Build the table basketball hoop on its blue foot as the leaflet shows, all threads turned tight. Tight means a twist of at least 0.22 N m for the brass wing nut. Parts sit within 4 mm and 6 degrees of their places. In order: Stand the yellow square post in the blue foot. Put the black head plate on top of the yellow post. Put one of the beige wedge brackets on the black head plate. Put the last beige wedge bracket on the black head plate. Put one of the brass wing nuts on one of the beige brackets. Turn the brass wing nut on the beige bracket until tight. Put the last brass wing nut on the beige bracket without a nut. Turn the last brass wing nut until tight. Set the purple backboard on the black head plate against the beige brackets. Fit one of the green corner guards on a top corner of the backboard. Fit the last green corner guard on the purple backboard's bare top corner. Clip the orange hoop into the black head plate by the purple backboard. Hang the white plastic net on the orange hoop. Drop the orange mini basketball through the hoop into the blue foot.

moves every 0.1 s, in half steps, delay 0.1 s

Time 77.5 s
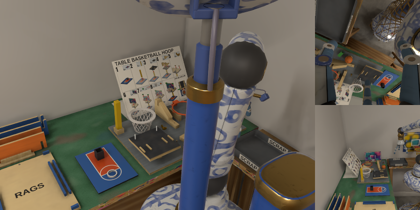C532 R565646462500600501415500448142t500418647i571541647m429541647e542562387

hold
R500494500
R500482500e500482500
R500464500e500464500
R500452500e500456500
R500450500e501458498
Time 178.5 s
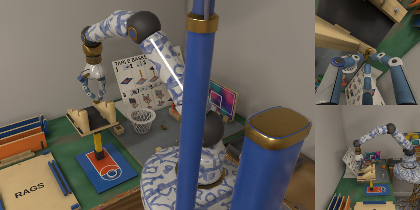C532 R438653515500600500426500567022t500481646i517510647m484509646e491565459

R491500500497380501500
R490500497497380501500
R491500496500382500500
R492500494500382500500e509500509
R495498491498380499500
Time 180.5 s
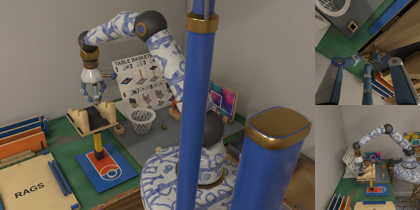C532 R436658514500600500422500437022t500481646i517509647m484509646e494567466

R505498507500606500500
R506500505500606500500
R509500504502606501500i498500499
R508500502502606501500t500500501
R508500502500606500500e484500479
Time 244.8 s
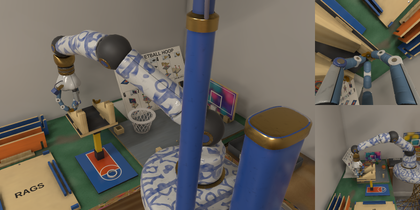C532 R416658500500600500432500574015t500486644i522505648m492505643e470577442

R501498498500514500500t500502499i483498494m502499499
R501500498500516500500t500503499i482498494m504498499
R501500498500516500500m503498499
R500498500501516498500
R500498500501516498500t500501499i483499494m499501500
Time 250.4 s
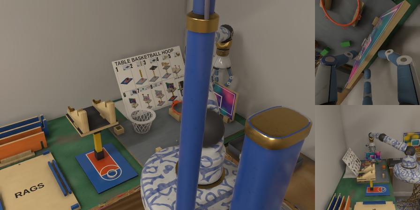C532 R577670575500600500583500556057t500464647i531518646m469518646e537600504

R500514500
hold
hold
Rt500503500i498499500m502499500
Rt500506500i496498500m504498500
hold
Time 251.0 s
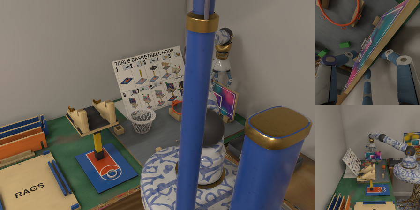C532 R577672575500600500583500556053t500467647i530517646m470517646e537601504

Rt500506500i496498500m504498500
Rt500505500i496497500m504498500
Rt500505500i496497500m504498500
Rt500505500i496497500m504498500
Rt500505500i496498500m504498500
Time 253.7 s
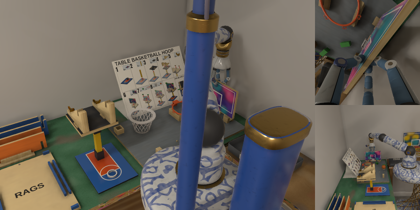C532 R577667575500600500583500556006t500486646i504508643m494508642e537599504

R501472498
R500486500
hold
hold
hold
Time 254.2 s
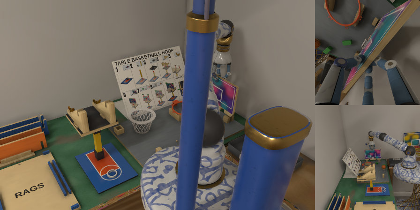C532 R576663575500600500583500556006t500486646i503508643m493508642e538598503

R478486489500494500500
R454474480500488500500
R428462469501480498500
R416458463498476499500e419444460
R405452457498474499500e419444456
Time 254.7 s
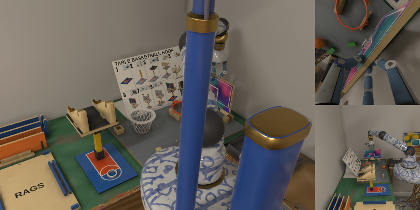C532 R565658570500600501576499565006t500486646i503508643m493508642e524587497

R403450457498472499500e427444448
R403450457498472499500
R403452457497472501500
R402450458497472501500
R402450458498472499500
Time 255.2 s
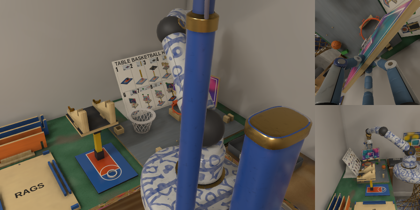C532 R540646558501600500557500582006t500486646i503508643m493507642e508572482

R403450457498474499500e460466440
R404450455497474501500
R405452453497472501500
R407452449498472499500
R410450447498472499500
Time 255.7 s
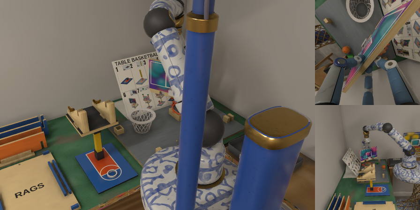C532 R514633546501600500535500594006t500486646i503508643m493508642e500563464

R411450445497472501500
R413452441497472501500e492478445
R415452438497472501500e494480445
R418452435497474501500
R422452432498474499500
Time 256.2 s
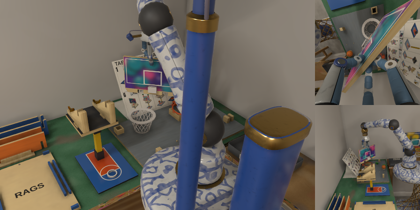C532 R490620530502600499509501600006t500486646i503508643m493507642e499556448

R423452431498472499500
R424452429497472501500
R425452427496472500500
R425454427496474500500
R425454427497474501500
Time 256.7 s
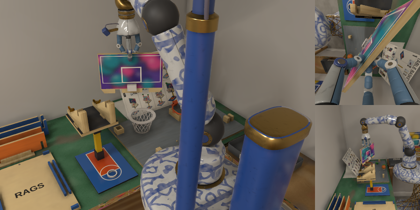C532 R469608511503600498483502599006t500486646i503508643m493507642e502552438

R425452427497472501500e491498473
R425454427497472501500e482504478
R423460426497472501500
R426480428497468501500
R434502436497466501500
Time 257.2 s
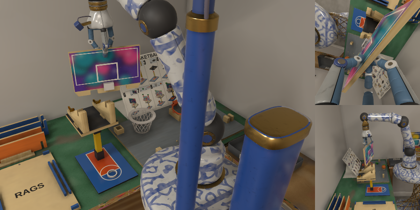C532 R449597491503600498458503591006t500486646i503508643m493507642e499552432

R456528458497472501500
R482542482497480501500
R497528496497490501500
R500508500500496500500
hold
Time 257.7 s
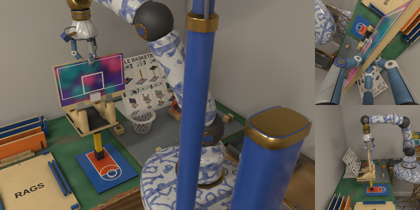C532 R441603483503600497442504581006t500486646i503508643m493507642e498553430

R503496499500500500500
R503496499
R499500497499500497500
R496504496
R494506495500498496500
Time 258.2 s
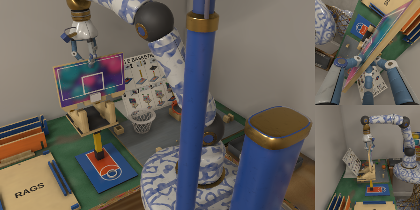C532 R441604483505600497441505581006t500486646i503508643m493507642e497553430

R496506494
R497508496501498498500
R501508498
R500508500
R500508500
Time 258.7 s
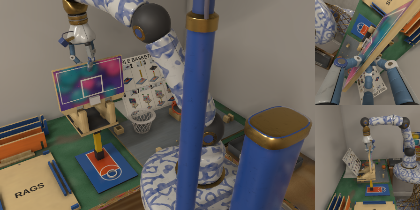C532 R440607482507600497440506580006t500486646i503508643m493507642e496554429

R502510501
R503508499
R503508499
R500508500
R500508500
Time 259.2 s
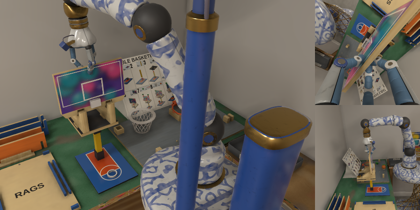C532 R440610481506600497440506580006t500486646i503508643m493507642e496553429

R500508500
R503508499
R503510499
R500510500
R500508500
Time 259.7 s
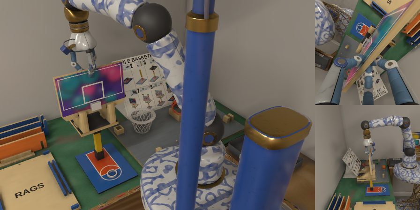C532 R440613481506600497440506580006t500486646i503508643m493507642e496553429

R500508500
R503508499
R503508499
R500508500
R500508500
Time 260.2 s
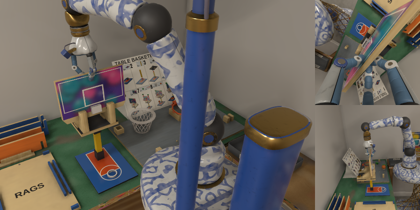C532 R440616481506600497440506580006t500486646i503508643m493507642e496553428

R500508500
hold
R501502498i474479473
hold
hold
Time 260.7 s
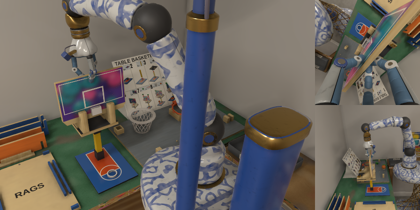C532 R440617481506600497440506580006t500486646i503508643m493507642e496553428

hold
R500498500
hold
hold
hold
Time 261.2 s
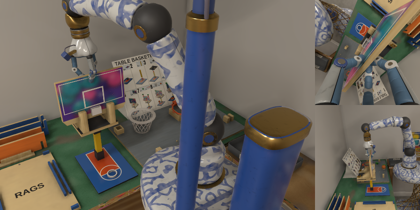C532 R440617481506600497440506580006t500486646i503508643m493507642e497553428

R500498500
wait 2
Ri475479472m525481475
Rt500529481i476481475m523482477
R500500500t500515493i489489490m511490491
Rt500499500i503500500m497500500
Ri504500500m496500500
Rt500499499i505501500m495501500
Rt500499499i504501500
Rt500498499i504501500m497501500
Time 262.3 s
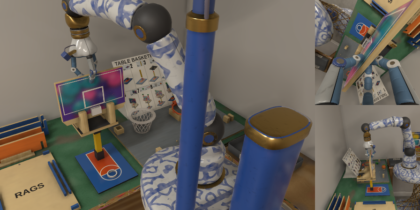C532 R440617481506600497440506580014t500483646i508510643m489509642e496553428

Rt500491500i514505502m490505502
Rt500487500i517506503m486506503
Rt500490501i515505503m488505503
Ri508502502
Rm497501501
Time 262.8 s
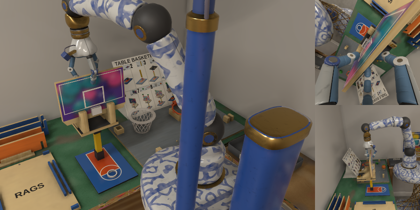C532 R440617481506600497440506580043t500470646i525515646m475515645e496553428

Rm499500501
R502492501m499500501
R502482501t500499500i501501500m499501501
R500468500t500495500i504503500m496503500
R500454500
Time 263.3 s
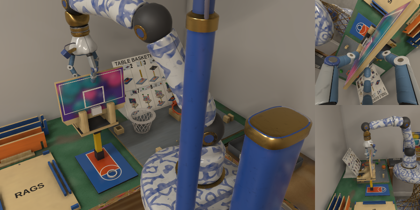C532 R440613481506600498440506580047t500468647i527516646m473516647e497553429

R500434500500508500500
R502408501501520498500
R526416515503532499500i501500500
R563448536503542499500
R591486552502544501500
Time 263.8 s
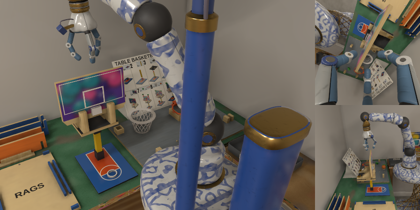C532 R446595485506600498459505591054t500465647i530518646m470518646e499552431

R599524558502540501500
R599546556503534499500e550480498
R601550557503532499500e545484500
R601550557503532499500e538488505
R603552558503534499500e531494509
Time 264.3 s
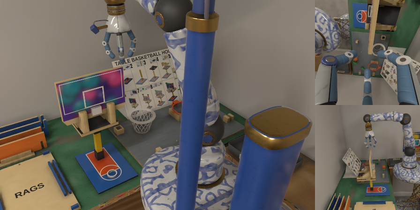C532 R473605500504600497491503600054t500465647i530518646m470518646e512547432

R601552557503534499500e521498512
R599552556503532499500e508500515
R599550558504532500500e495502520
R599550558504532500500
R600552559503532499500
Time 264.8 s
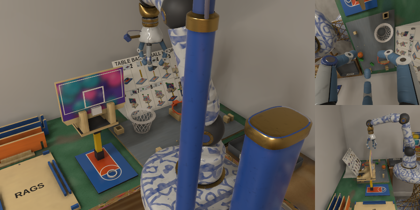C532 R500620516503600498522502597054t500465647i530518646m470518646e513548438

R600552559503532499500
R600552559503534499500
R601550557503534499500
R599550558503532499500
R600552560504532500500e491540585
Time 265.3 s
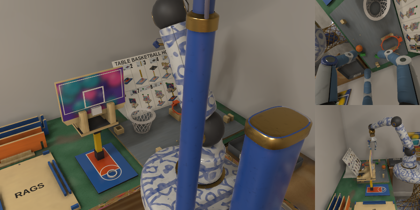C532 R527633531502600497551501586054t500465647i530518646m470518646e508555455

R599554558504532500500e501546588
R599552558503532499500e516550590
R599554558502532501500e526554591
R596562559502534501500
R584576551503536499500
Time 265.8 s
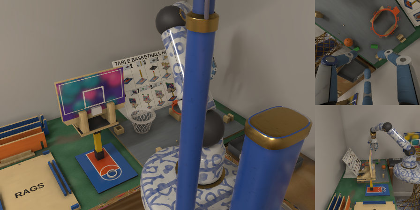C532 R554648547501600498575501566054t500465647i530518646m470518646e513569480

R567592540504536500500
R545608527504536500500
R522622515504536500500
R505626507502534501500e496562540
R499622502502532501500e493564537
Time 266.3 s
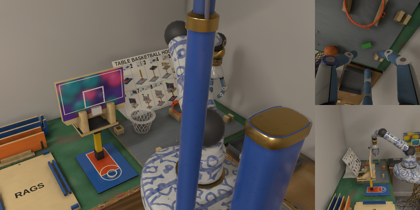C532 R565678553500600498593501537054t500465647i530518646m470518646e518585495

R497606501502526501500
R497580501503520499500
R497550501503512499500
hold
R498504499
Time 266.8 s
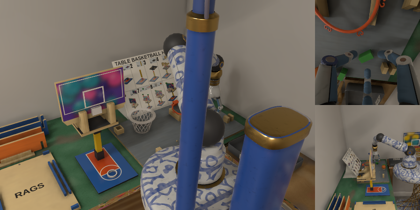C532 R565696553500600499598500522054t500465647i530518646m470518646e517595500

hold
hold
R504504500
R513512497500502500500
R515524496
